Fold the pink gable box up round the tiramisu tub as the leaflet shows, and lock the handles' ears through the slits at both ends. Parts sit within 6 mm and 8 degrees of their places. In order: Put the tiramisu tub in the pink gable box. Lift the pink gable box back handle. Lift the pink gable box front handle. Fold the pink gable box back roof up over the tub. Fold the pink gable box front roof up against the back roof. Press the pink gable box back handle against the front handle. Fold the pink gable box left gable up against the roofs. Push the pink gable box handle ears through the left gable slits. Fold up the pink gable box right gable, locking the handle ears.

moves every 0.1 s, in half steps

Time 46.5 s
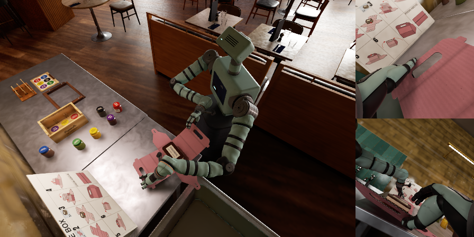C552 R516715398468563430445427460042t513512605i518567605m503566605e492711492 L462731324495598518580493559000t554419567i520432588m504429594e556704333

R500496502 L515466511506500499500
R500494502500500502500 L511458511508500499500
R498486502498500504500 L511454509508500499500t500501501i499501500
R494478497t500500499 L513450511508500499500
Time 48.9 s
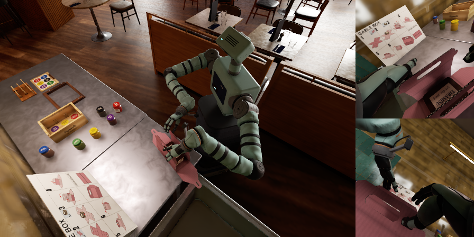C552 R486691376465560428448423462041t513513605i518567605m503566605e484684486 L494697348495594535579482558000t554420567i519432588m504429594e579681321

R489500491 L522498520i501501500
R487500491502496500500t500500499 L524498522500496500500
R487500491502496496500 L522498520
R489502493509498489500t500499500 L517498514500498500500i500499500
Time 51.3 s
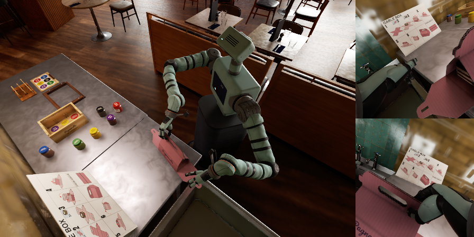C552 R482701372509591459423481439002t514534601i518547603m503548603e486665479 L520714321479594528578499562000t554420567i520432588m504430594e611710333

Rt500512496
Rt500510497i500491497m500497499
Rt499506499i500495499m500498500
Rt499501500i500498500m499500500
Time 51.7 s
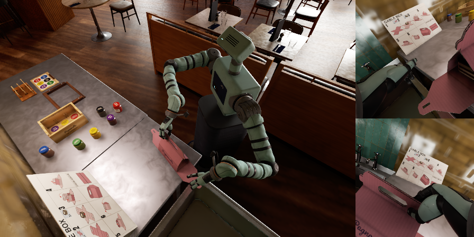C552 R482701372509591459423481439000t513534602i518546603m504547603e486665479 L521715320479594527579500562000t554420567i520432588m504430594e611712334

Rt498498501i499500500m500501501 L502498502
Lt502501501i500500502
Ri500499500 Lt509517511i498495510m500508497
R502502502 Lt506543526i496487515m500520490
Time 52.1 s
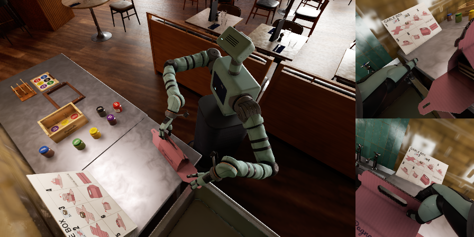C552 R482701372509591460423481439006t512530604i517549604m504549604e486665478 L521715320479594527579500562000t557424570i519431592m504432593e611712334

Rt500503499i500497499m500498499 Lt483566534i495485513m501529477
Rt500504499i500496499 Lt453572525i495488506m501523476
Lt458551512
Lt471527500i498496499m501504492
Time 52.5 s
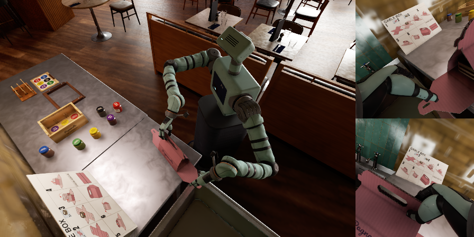C552 R482701372509591460423481439006t512530604i518549605m504549604e486665478 L521715320479594527579500562049t526498606i514413604m505461568e612712334

Lt490513497m500502495
Lt493506498m500502496
hold
Rt500502499i500497499
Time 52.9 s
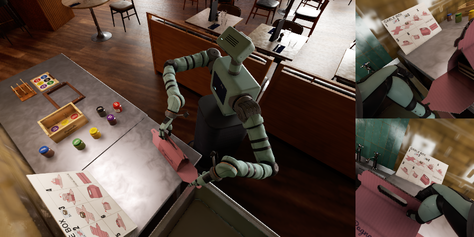C552 R482701372509591460423481439006t512530604i518549605m504549604e486665478 L521715320479594527579500562061t514510603i513411603m505463563e612712334

R502502502498500502500t500501500i500498500m500499500 L504502498t499492500i500509500
R504504504495500506500t501500500i500499500 L513516491504500504500t499488497i500516492
R504504504493500509500t501506499i500495499m500498500 L519528486507500507500t500486491i500517487e508540529
R504506502493500509500t502516494i499488495m500494498 L521532484507500507500t500487487i500511488e507540531
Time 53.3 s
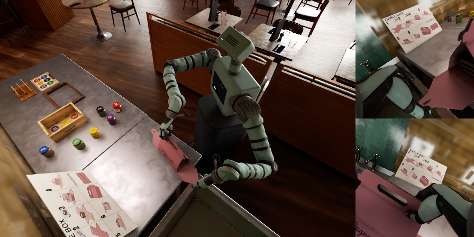C552 R482701372506590457424476440007t513529604i518549605m504549604e485666479 L523719318476592530579500562040t513498601i513428597m505463562e613716338

R502508502495500508500t503526487i499482491m500491496 L519532484507500507500t500489490i501510495e508532529
R502508502495500506500t503526487i498482491m500491496 L520530482508498505500t500489494i501511499e508528527
R500508502496500504500t503522489 L519530484508500505500t501490498i502512500
R500512504498500504500 L515532489506500505500t501488499i501511500
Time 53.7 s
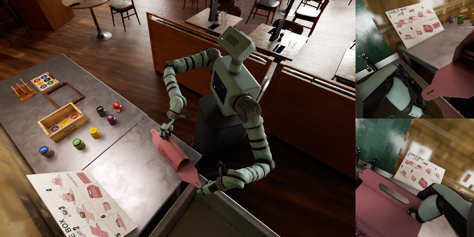C552 R482703372502589454425471441000t513535602i519545604m503546603e485668480 L527727314472589536579500562020t513485591i514441592m505463562e615723344

R502516502t503522489m501493497 L511532493t501491500i500505500
R504520500 L504532496i501504500
R504524500500500500500t503523487 L500532498500500500500t500496500i500502500
R502528500 L500532500t500503499i501505498
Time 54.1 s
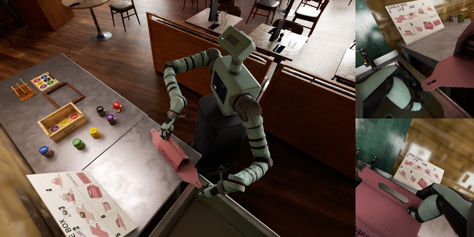C552 R482704373501588453425469441000t514535602i520546604m503546603e485670480 L528733313471588537579500562008t514476591i515447592m505464562e615727348

R502530498500500500500 L500532500t500504500i500501500e494522520
L500534498t501498500e492522519
R502510498 L500526500t501494498i501505498m500500499
R504502500 L502510502t500499500i500499500m501500500
